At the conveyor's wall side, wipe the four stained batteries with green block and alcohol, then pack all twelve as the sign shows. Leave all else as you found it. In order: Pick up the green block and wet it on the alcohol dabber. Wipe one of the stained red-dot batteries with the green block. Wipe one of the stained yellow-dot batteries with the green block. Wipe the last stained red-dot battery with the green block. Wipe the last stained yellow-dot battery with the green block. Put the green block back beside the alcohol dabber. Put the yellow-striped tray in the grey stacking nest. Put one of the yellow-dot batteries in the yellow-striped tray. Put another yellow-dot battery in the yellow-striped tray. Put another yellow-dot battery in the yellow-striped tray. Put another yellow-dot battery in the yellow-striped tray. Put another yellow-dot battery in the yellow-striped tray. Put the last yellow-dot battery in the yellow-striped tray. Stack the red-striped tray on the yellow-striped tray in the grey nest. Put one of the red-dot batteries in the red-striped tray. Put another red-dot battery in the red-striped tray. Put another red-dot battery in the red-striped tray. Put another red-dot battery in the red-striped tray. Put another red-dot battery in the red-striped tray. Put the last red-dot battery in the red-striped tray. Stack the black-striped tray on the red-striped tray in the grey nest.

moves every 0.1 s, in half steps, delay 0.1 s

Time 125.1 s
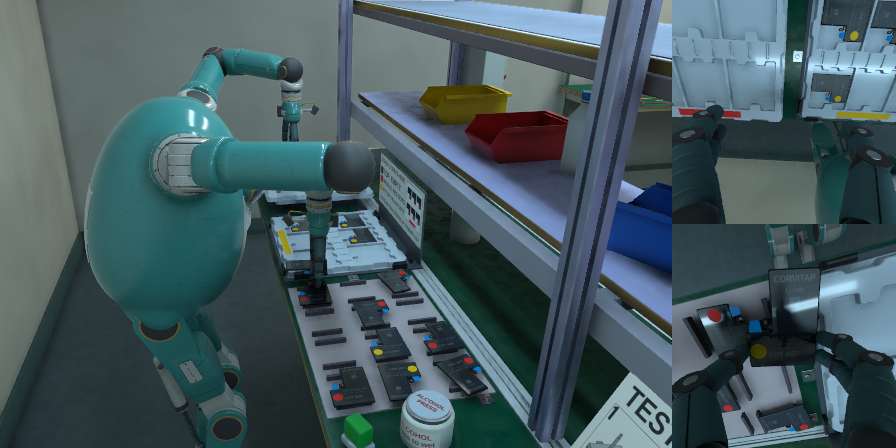C524 R491667559499600502503498600070t500454645i512542647m488541646e509583488 L470628667500600500523500403126t500575645i512426647m488426647e408572710

R483498622502602499500e525524627
R483498622502602499500e512522626
R483500622502602499500e500522624
R484500615501594497500e492518619
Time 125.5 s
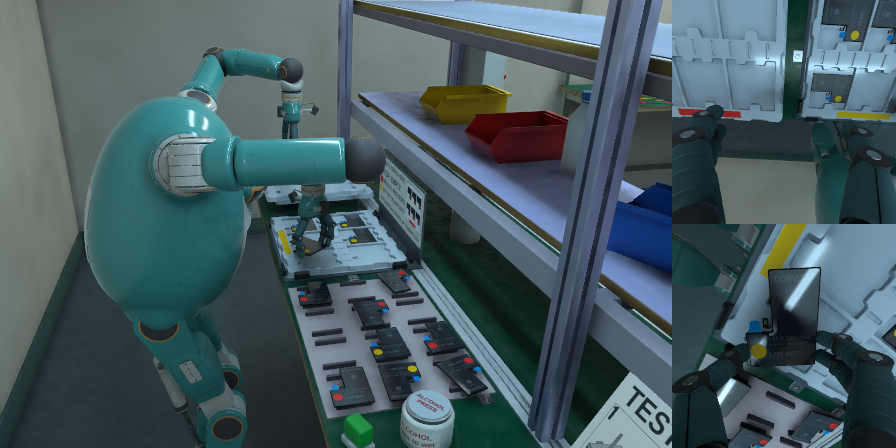C524 R487668585500600502570499571070t500454645i512542647m488541646e515588516 L470629667500600500523500403126t500575645i512426647m488426647e409572710

R487510584498570490500e485512600
R492516552494542485500e481506580
R497514525492520486500
R498512505494506490500
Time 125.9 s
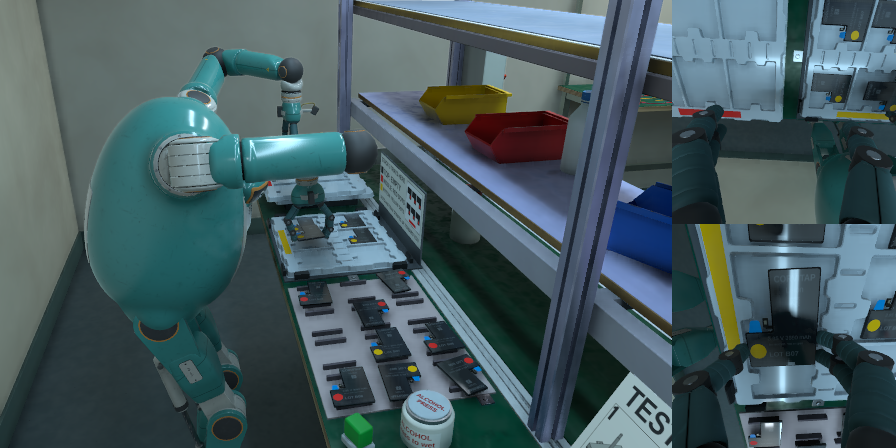C524 R484669604507600498596494527070t500454645i512542647m488541646e512591538 L470628667500600500523500403126t500575645i512426647m488426647e408572710

R500506500497500493500
hold
hold
hold
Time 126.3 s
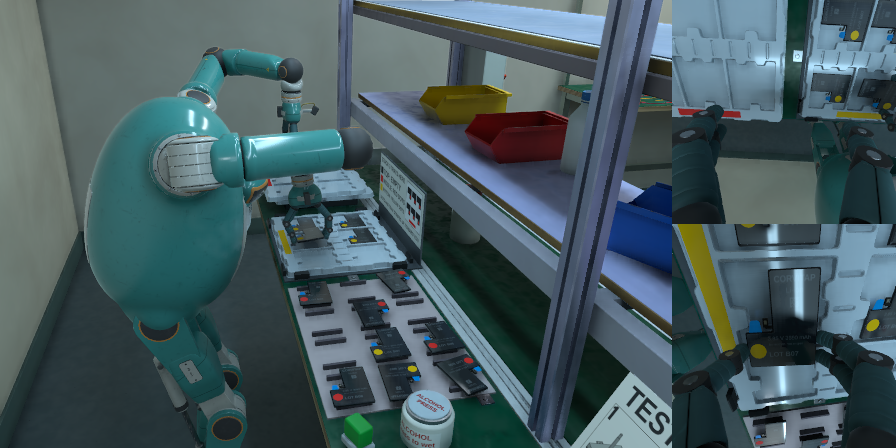C524 R484671604512599494596490524070t500454645i512542647m488541646e510591543 L470629667500600500523500403126t500575645i512426647m488426647e408572710

hold
R507508506503500503500
R511516513504500505500
R508518510
R502518506
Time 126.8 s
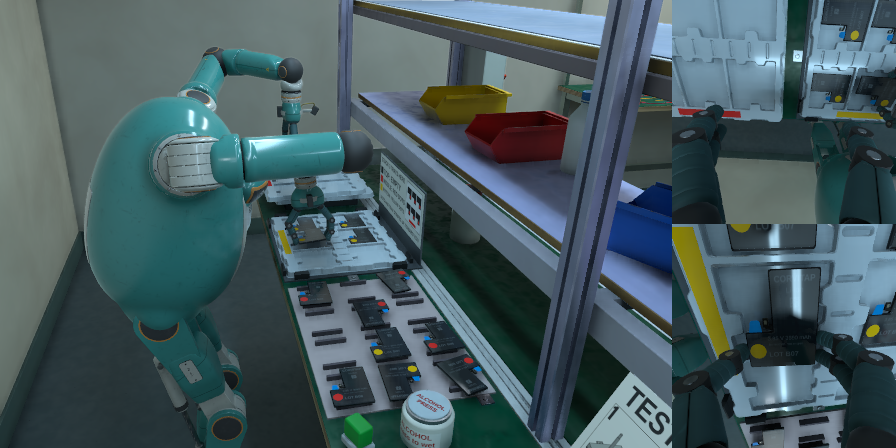C524 R485673606510599496597492524070t500454645i512542647m488541646e511592542 L470629667500600500523500403126t500575645i512426647m488426647e408572710

R499512503
R499504503
hold
hold
Rt500507500i500495500m500494500
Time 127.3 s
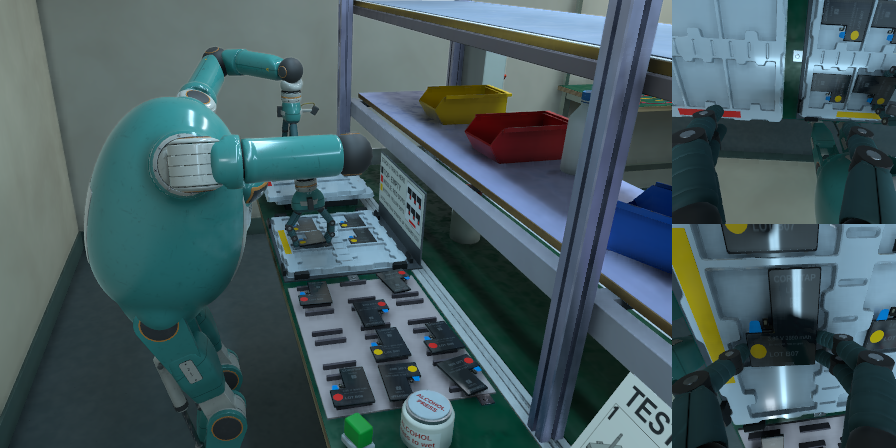C524 R485675607510599496597491524070t500454645i512542646m488541646e510594543 L470629667500600500523500403126t500575645i512426647m488426647e408572710

Rt500502500i500498500m500498500
Rt500499500i500501500m500501500
Rt500498500i500502500m500502500
Rt500497500i500504500m500504500
Rt500496500i500505500m500505500
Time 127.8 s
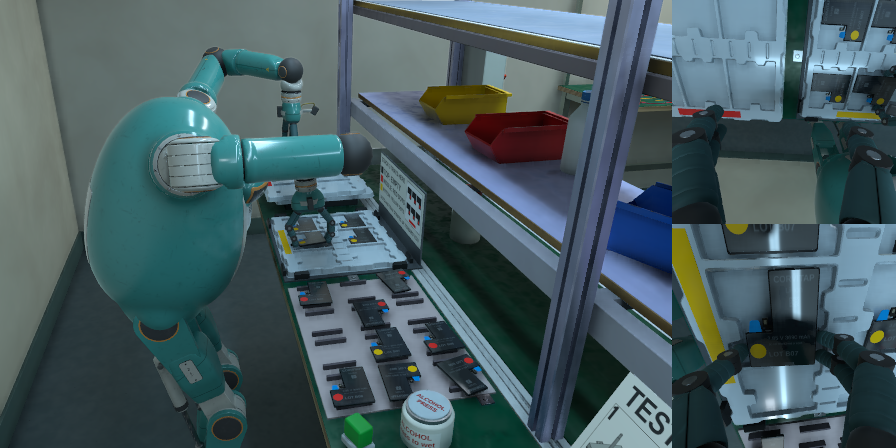C524 R485675607510599496597491524074t500452645i512543646m488543646e510594543 L470629667500600500523500403126t500575645i512426647m488426647e408572710

Rt500493500i500509500m500508500
Ri500506500
Rt500495500
hold
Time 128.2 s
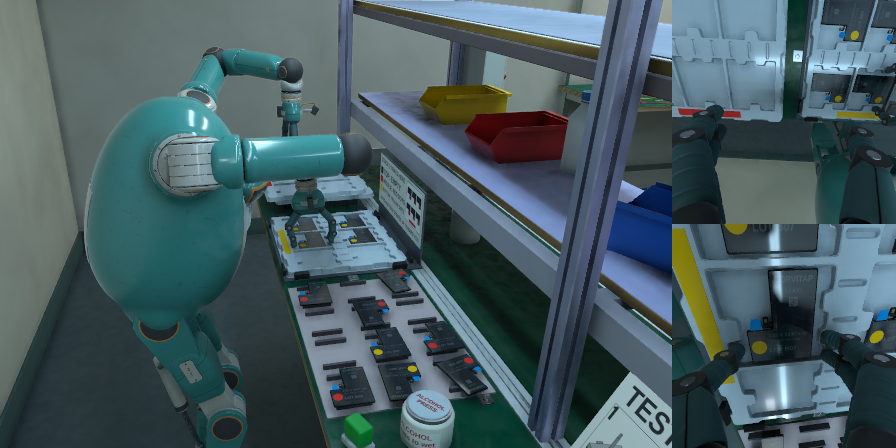C524 R485675607510599496597491524086t500447645i512550647m488550647e510594543 L470629667500600500523500403126t500575645i512426647m488426647e408572710

Rt500496500
hold
R498498501
R498484501502500506500
R500468496504500509500t500496499
R509456477504500511500
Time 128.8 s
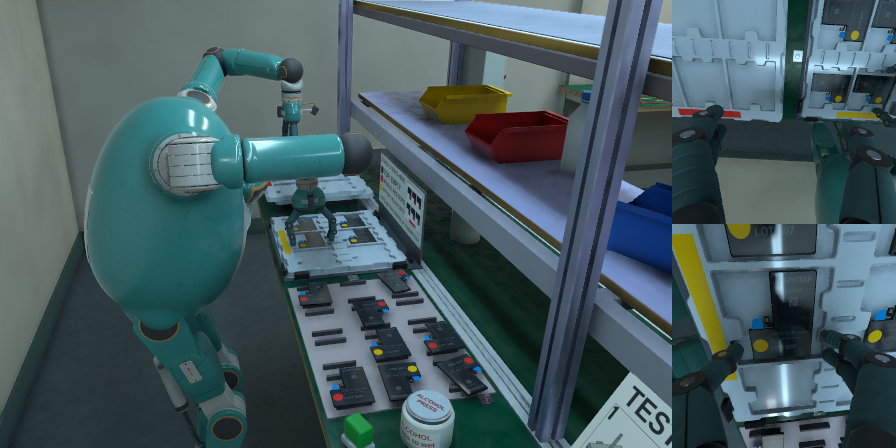C524 R485673607507600497597494524089t500445646i512551647m488551646e511594542 L470629667500600500523500403126t500575645i512426647m488426647e408572710

R517456455505500513500t500503500
R530472422t500504500
R538490393501500504500e513482384
R542500379t500502500
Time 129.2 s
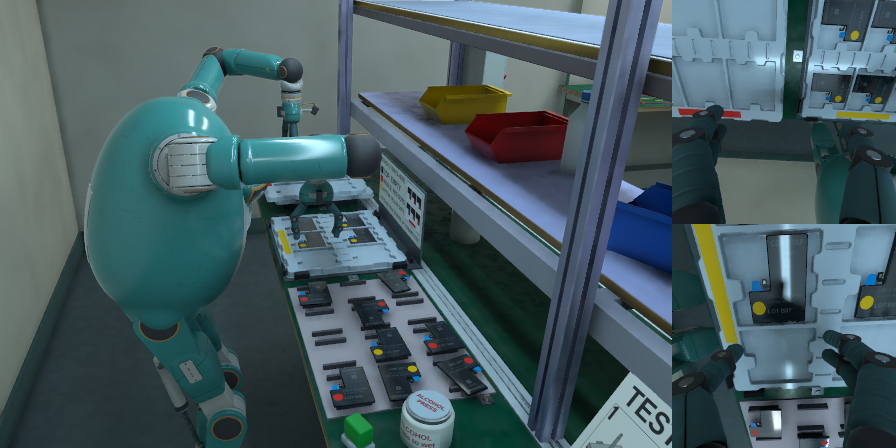C524 R490665594500600500597500524088t500446645i512551647m488551646e514590528 L470629667500600500523500403126t500575645i512426647m488426647e408572710

R542500379
R543500378
R543500378
R542502379e457480377
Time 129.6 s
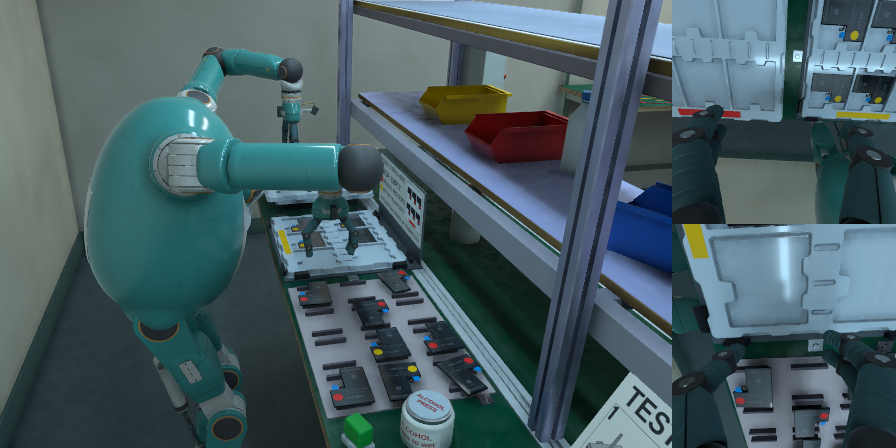C524 R500665568500600501597500524086t500447645i512551647m488551646e513587499 L470629667500600500523500403126t500575645i512426647m488426647e408572710

R542500379e447476383
R543500378500502500500e438478393
R543500378
R543500378
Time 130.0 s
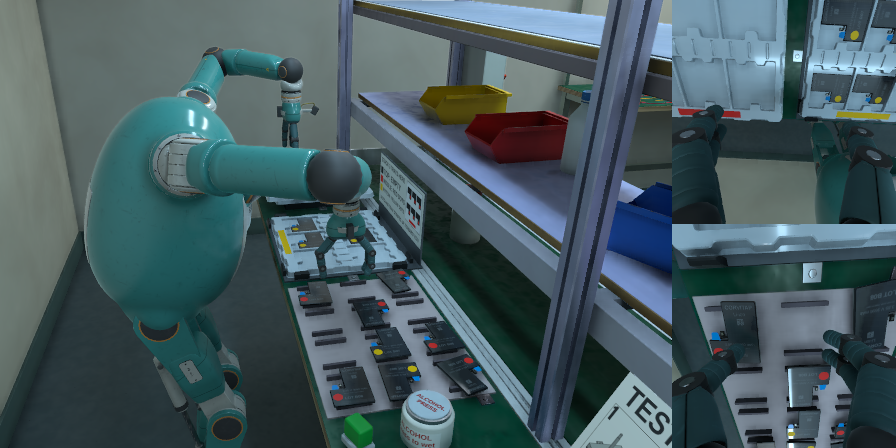C524 R509666542500600501597500523086t500447645i512551647m488551646e501583473 L470629667500600500523500403126t500575645i512426647m488426647e408572710

R543500378
R544500380
R544498380
R544498380
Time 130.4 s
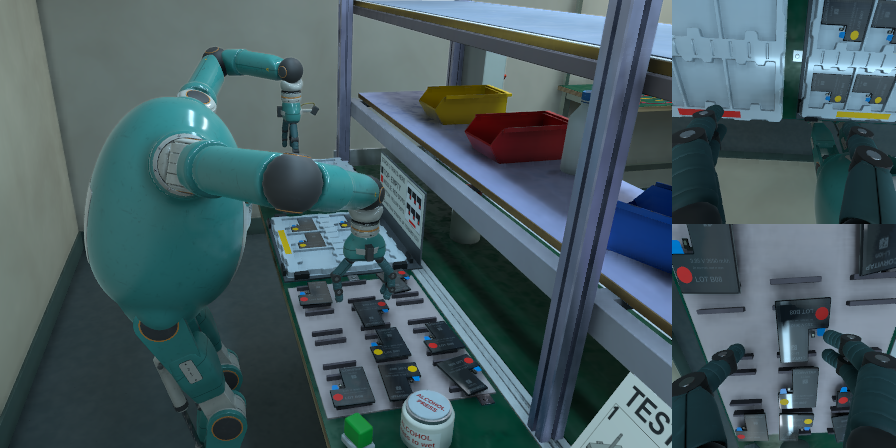C524 R519665516500600501597500523086t500447645i512551647m488551646e486579456 L470629667500600500523500403126t500575645i512426647m488426647e408572710

R544500380
R540500391
R533500408
R521510438
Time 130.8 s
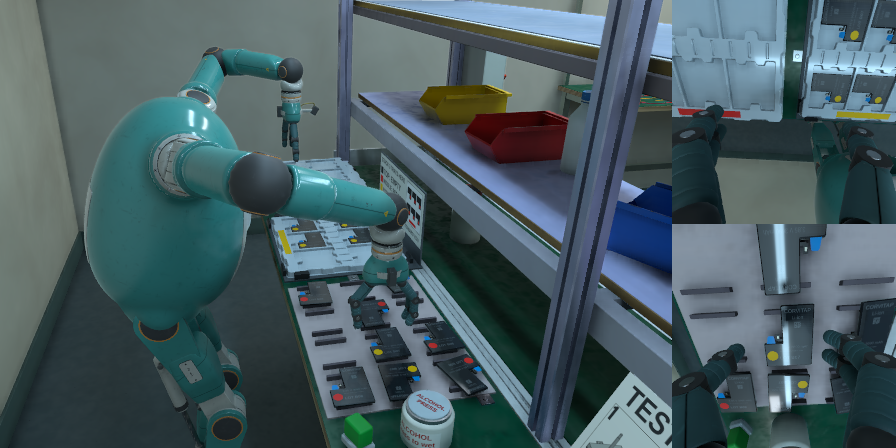C524 R528665491500600501597500523086t500447645i512551647m488551646e474577448 L470629667500600500523500403126t500575645i512426647m488426647e408572710

R513518467498502501500
R506514487
hold
hold
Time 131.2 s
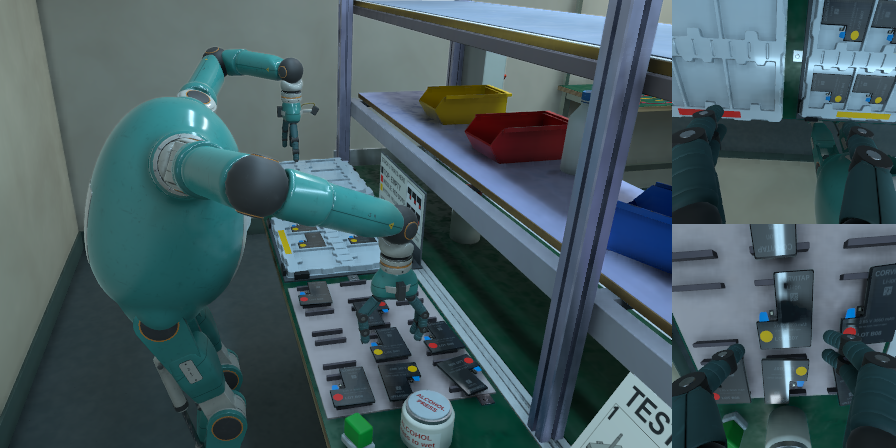C524 R531668485499600500597501522086t500447645i512551647m488551646e473578447 L470629667500600500523500403126t500575645i512426647m488426647e408572710

hold
hold
R501514504501498497500
R500526504501496497500
R499532503501496497500e508502503
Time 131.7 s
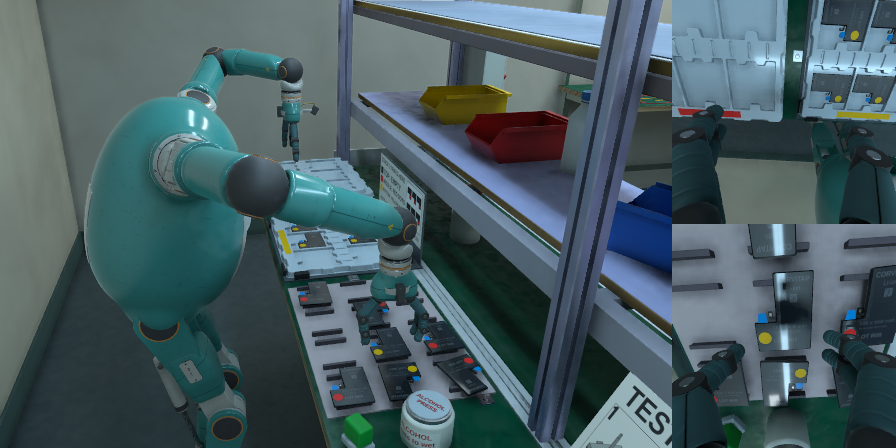C524 R531670485501600500597499523086t500447645i512551647m488551646e473578447 L470629667500600500523500403126t500575645i512426647m488426647e408572710

R501530502
R501526502
R500524500
hold
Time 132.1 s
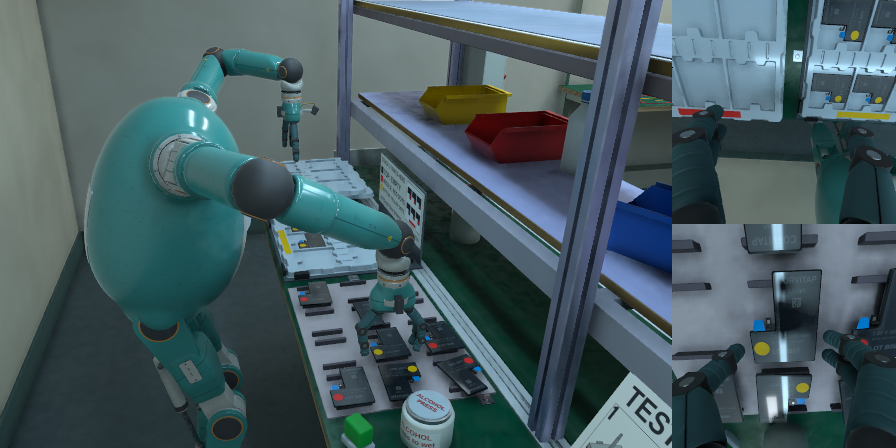C524 R531676486501600501597498525086t500447645i512551647m488551646e475579448 L470629667500600500523500403126t500575645i512426647m488426647e408572710

hold
R500500500
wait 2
Rt500505500i500495500m500495500
hold
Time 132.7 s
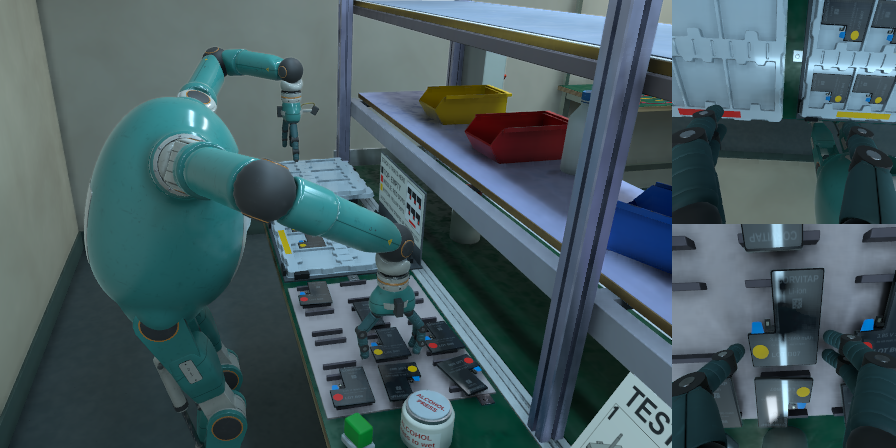C524 R531677486502600501597498525086t500447645i512551647m488551646e476580448 L470629667500600500523500403126t500575645i512426647m488426647e408572710

Ri500495500m500495500
Rt500503500i500495500m500495500
Ri500495500m500495500
Rt500502500i500495500m500495500
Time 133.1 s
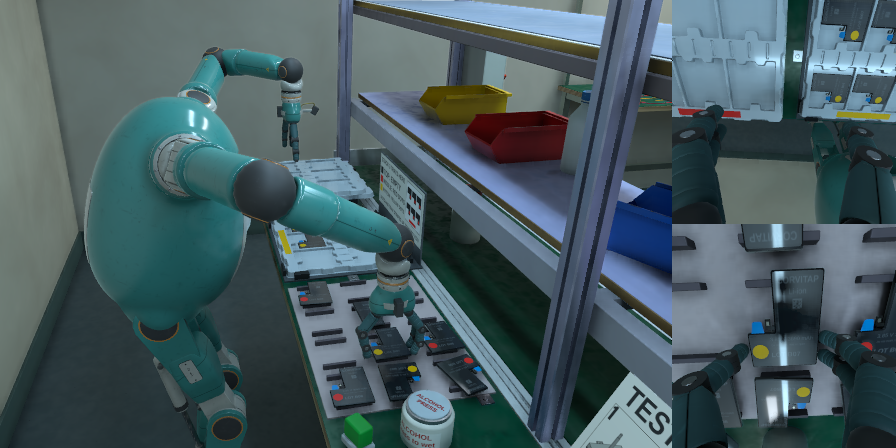C524 R531677486502600501597498525075t500452645i512545647m488545646e476580448 L470629667500600500523500403126t500575645i512426647m488426647e408572710

Rt500503500i500495500m500495500
Rt500499500i500500501m500495500
Rt500502500i500499500m500499500
Rt500506500i500496500m500497500
Rt500510500i500493499m500495500
Rt500510500m500494500
Rt500510499i500492499m500492499
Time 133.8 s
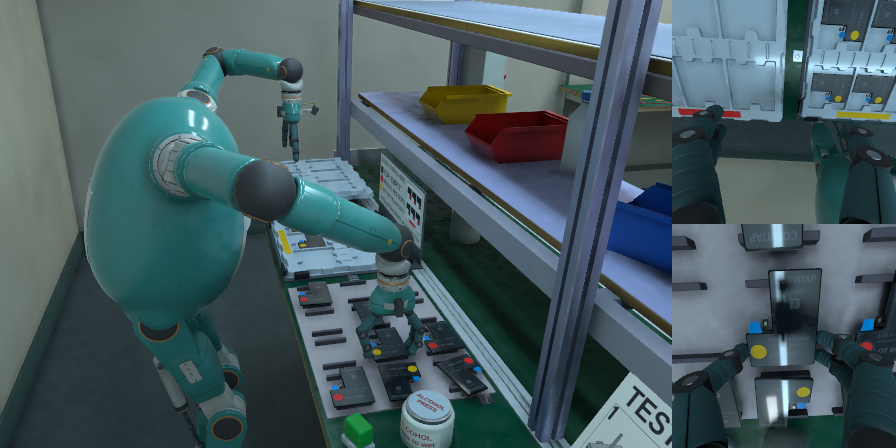C524 R531677486501600501597498525070t500454645i512542647m488541647e476580448 L470629667500600500523500403126t500575645i512426647m488426647e408572710

hold
hold
Rt500510500
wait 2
R500490500
R500474500
R500460506
R499456520
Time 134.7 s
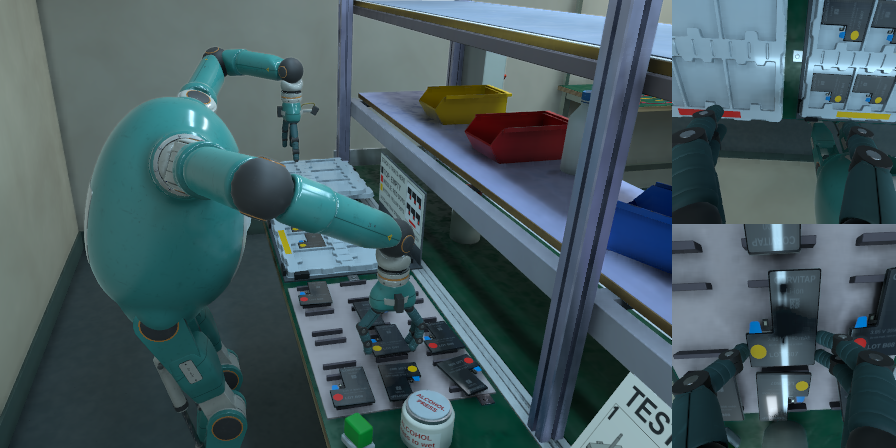C524 R531674486502600501597498524070t500454645i512541647m488541646e475579448 L470629667500600500523500403126t500575645i512426647m488426647e408572710

R499464548
R498482580
R498496608
R498500618
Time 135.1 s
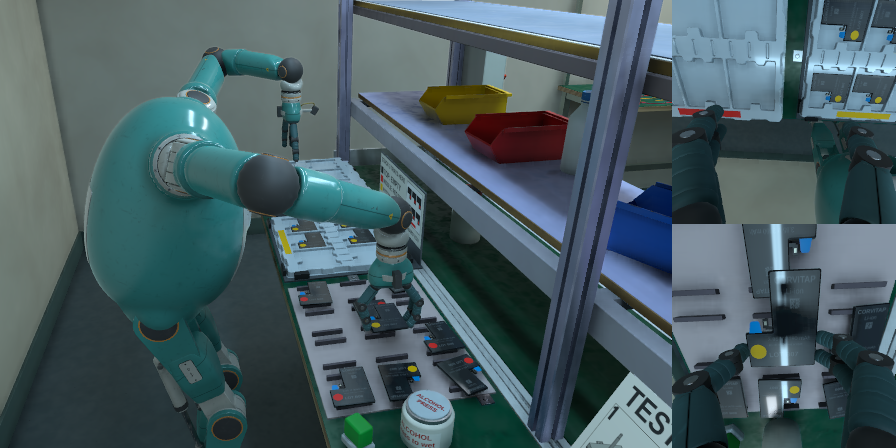C524 R530668498502600501597498524070t500454645i512541647m488541646e477578450 L470629667500600500523500403126t500575645i512426647m488426647e408572710

R498500623e570512555
R496500624
R498500625
R498500625
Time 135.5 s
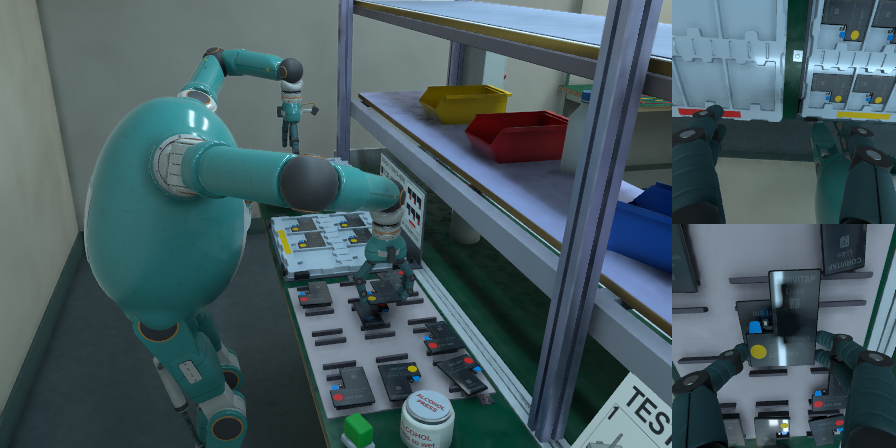C524 R529668525502600501597498524070t500454645i512541647m488541646e492581461 L470629667500600500523500403126t500575645i512426647m488426647e409572710

R498500623e563514587
R498498623502502499500e557512594
R498498623e551512598
R498500623
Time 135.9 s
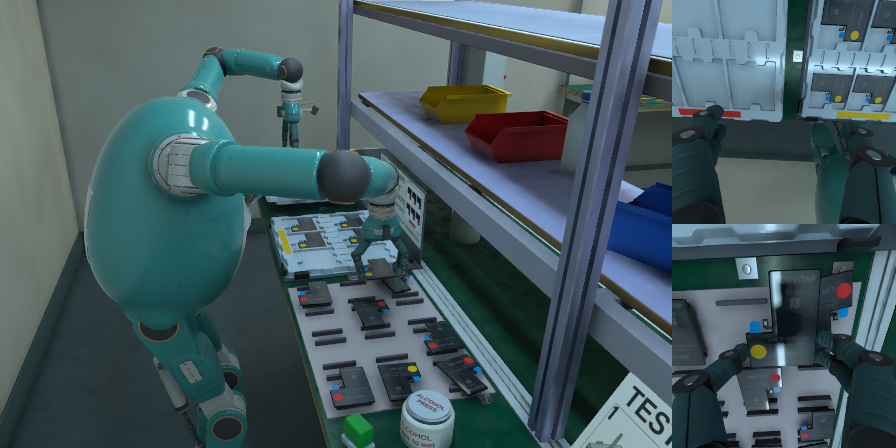C524 R529668552502600501597498524070t500454645i512541647m488541646e505585479 L470629667500600500523500403126t500575645i512426647m488426647e408572710

R498500623
R498500623
R498504606499500496500
R498510578494500490500e510502588
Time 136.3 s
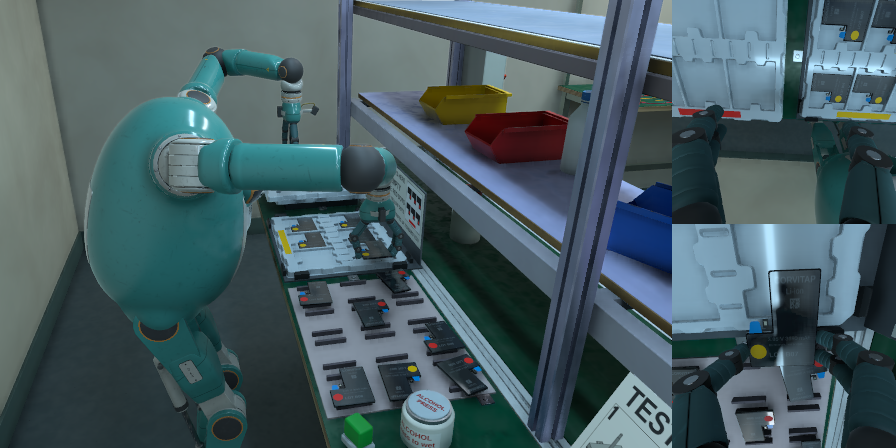C524 R528668578501600501597498523070t500454645i512541647m488541646e514589502 L470629667500600500523500403126t500575645i512426647m488426647e409572710

R497514544492500486500
R499512520492500486500
R500510504495500491500
hold
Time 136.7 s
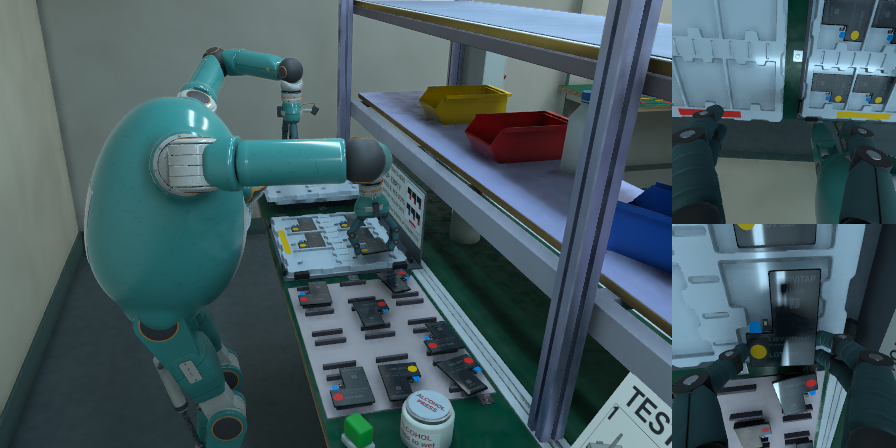C524 R527671586510599495597491524070t500454645i512541647m488541646e515589517 L470629667500600500523500403126t500575645i512426647m488426647e409572710

hold
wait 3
R502504506500498500500
R504510511501496502500
R502514512501498504500
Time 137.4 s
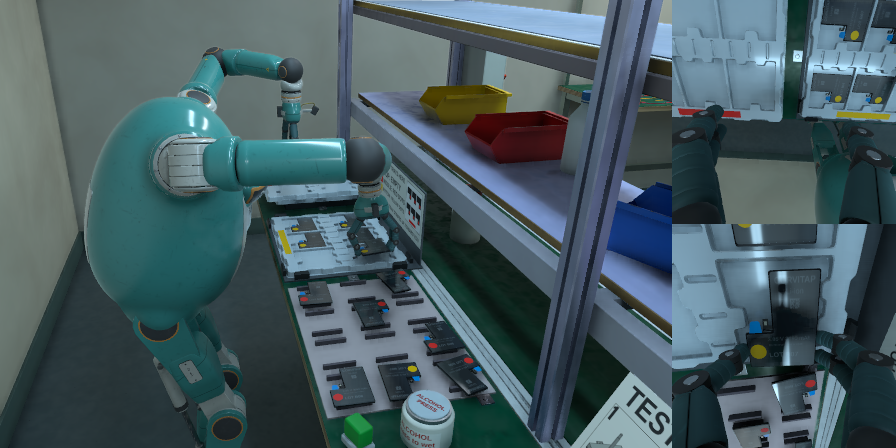C524 R528671587511599495597490524070t500454645i512541647m488541646e515589518 L470629667500600500523500403126t500575645i512426647m488426647e408572710

R502514510501498504500
R501514504
R501512502
R501508502
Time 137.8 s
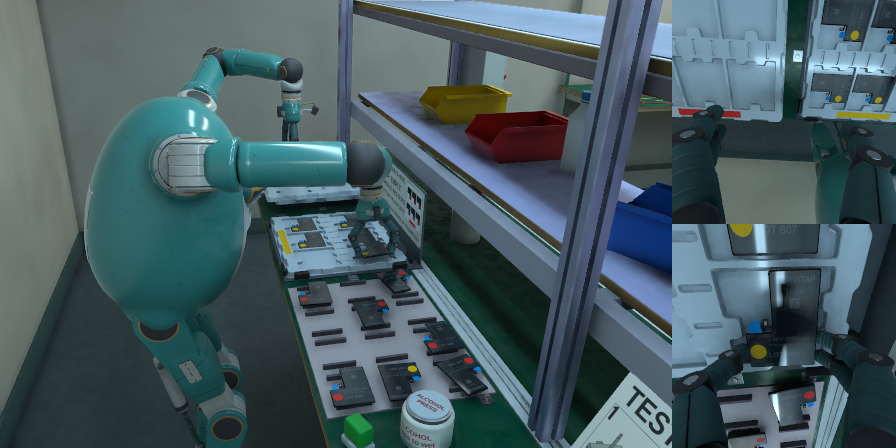C524 R528674589509600496596493526070t500454645i512541647m488541646e515592519 L470629667500600500523500403126t500575645i512426647m488426647e408572710

hold
R499502503
hold
hold
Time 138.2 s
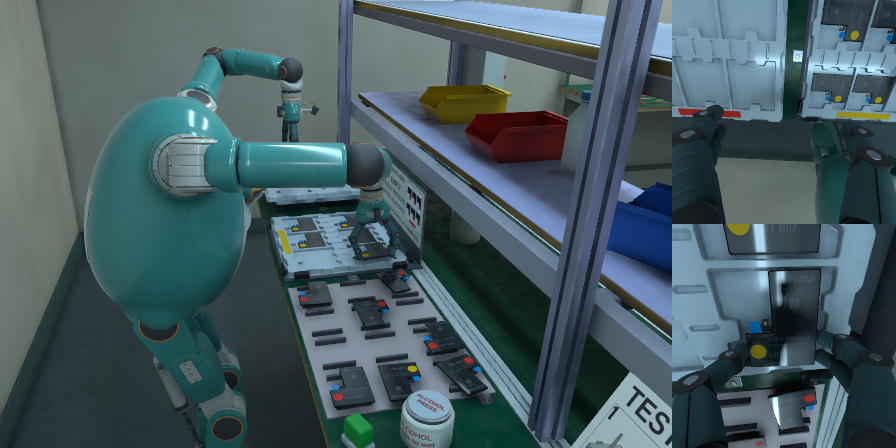C524 R528675589509599496596492526070t500454645i512541646m488541646e515593520 L470629667500600500523500403126t500575645i512426647m488426647e408572710

hold
Rt500505500i500496500m500496500
Rt500499500i500499500m500499500
Rt500498500i500501500m500502500
Rt500497500i500503500m500503500
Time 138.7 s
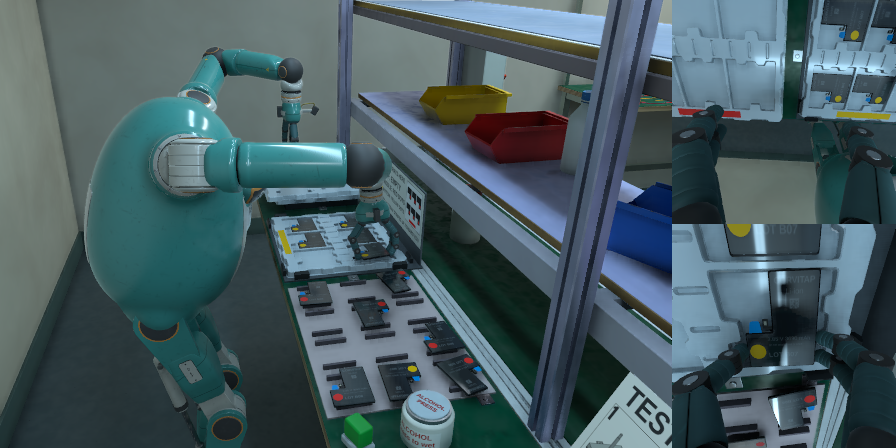C524 R528675589509599496596492526072t500452645i512542646m488541646e515593520 L470629667500600500523500403126t500575645i512426647m488426647e408572710

Rt500497500i500505500m500504500
Rt500494500i500510500m500509500
Rt500497500i500510500
Rt500499500i500509500
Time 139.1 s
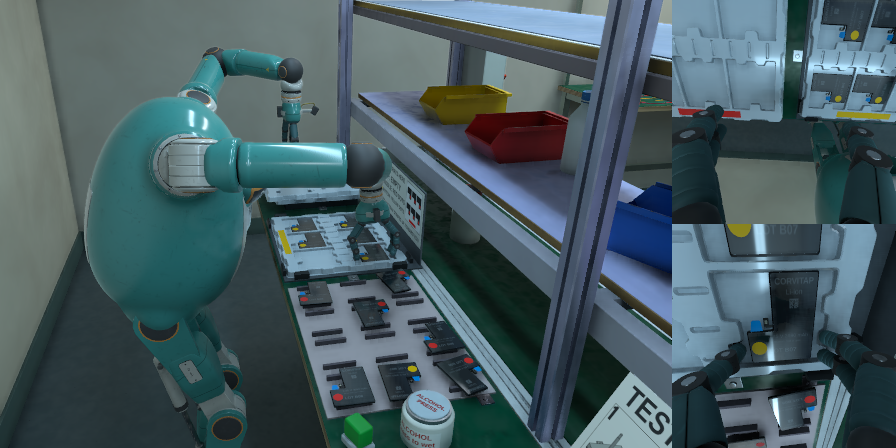C524 R528675589509599496596492526083t500448645i512548646m488547646e515593520 L470629667500600500523500403126t500575645i512426647m488426647e408572710

Ri500505500
Ri500505500
hold
Ri500505500
Rt500498500
hold
R502490499501500502500
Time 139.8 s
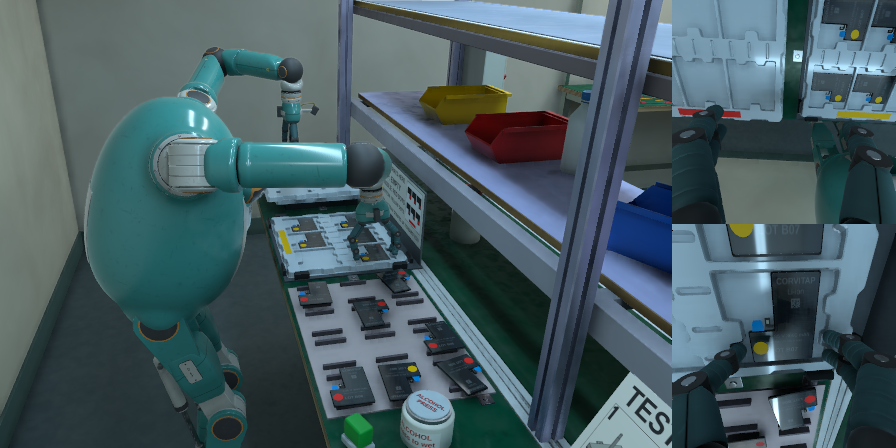C524 R528675589509600496596492526084t500449645i512550647m488551646e515593520 L470629667500600500523500403126t500575645i512426647m488426647e408572710

R502474499505500507500t500497500i500505499
R501460487504492511500t500498500i500501499
R501454463505476513500t500500499i500498500
R502464433502450512500t500501500i500497500
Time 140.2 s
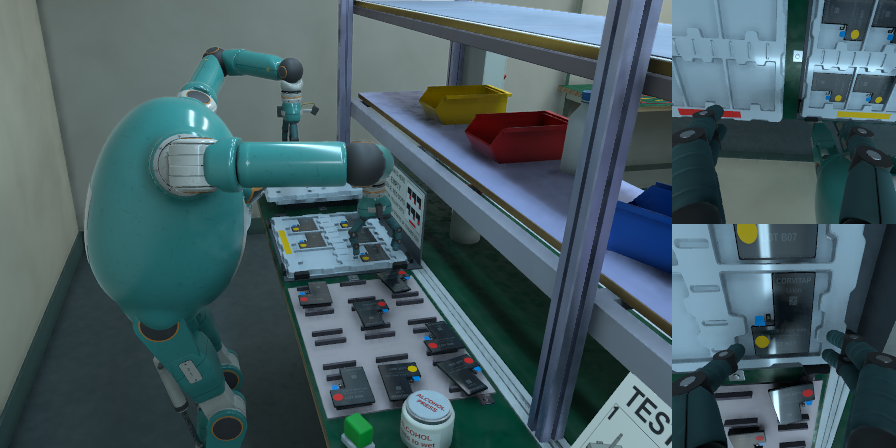C524 R528670588505600498596496528089t500447646i512554646m488551646e515591517 L470629667500600500523500403126t500575645i512426647m488426647e408572710

R503484396500426506500e487480400
R503498375499410503500e477482385
R504500366498402501500e467486380
R502500366498402501500e458488385
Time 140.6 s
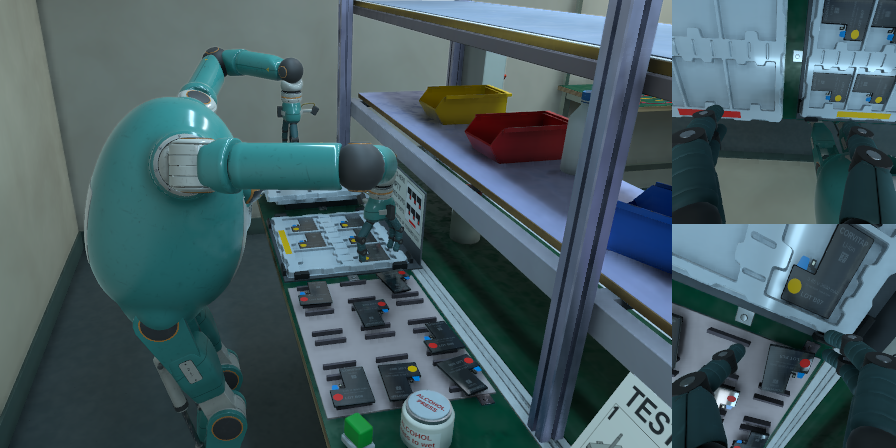C524 R529666568500600500571500570087t500448645i512552646m488551646e512587497 L470629667500600500523500403126t500575645i512426647m488426647e408572710

R503500368498402501500e450486391
R504500370498402501500e442484400
R505500372498404501500e438484410
R503502375499406503500e434484418
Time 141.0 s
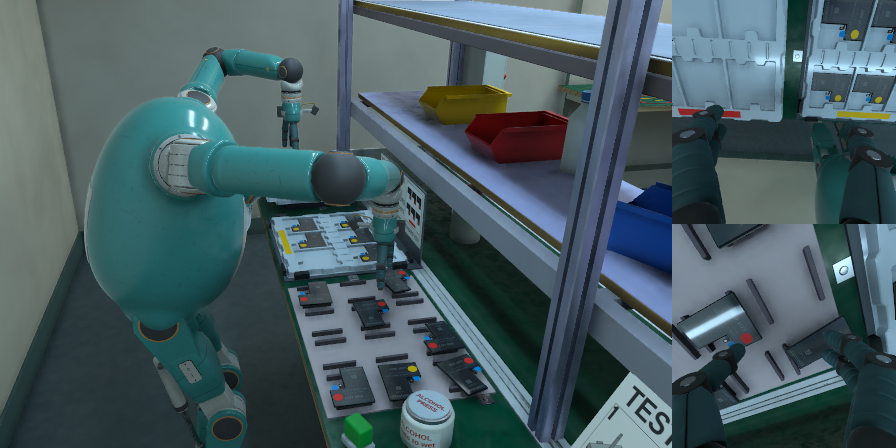C524 R530665540501600500507500600086t500448646i512552646m488551646e502584473 L470629667500600500523500403126t500575645i512426647m488426647e408572710

R504502376498408501500
R505500378500408500500
R505500378498410501500
R504500381498410501500
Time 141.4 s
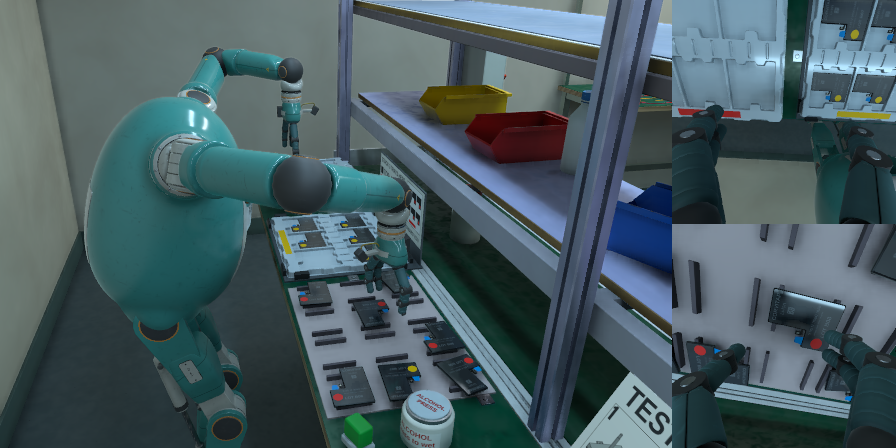C524 R531666513500600501442500582086t500448646i512552646m488551646e487581457 L470629667500600500523500403126t500575645i512426647m488426647e408572710

R504500383500412500500
R505498385499412498500
R505498389499416498500
R503500396498422501500
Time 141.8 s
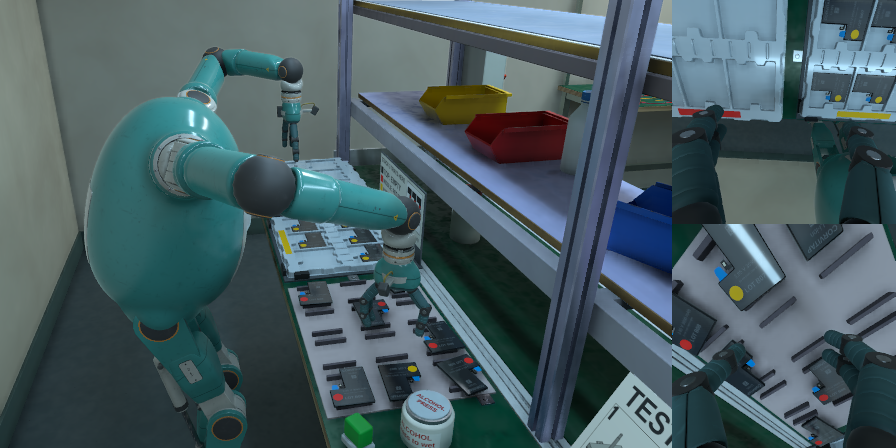C524 R532666487500600501405500531086t500448646i512552646m488551646e474578448 L470629667500600500523500403126t500575645i512426647m488426647e408572710

R502508420498440501500
R502516454500462500500
R503514480499482498500
R502508493
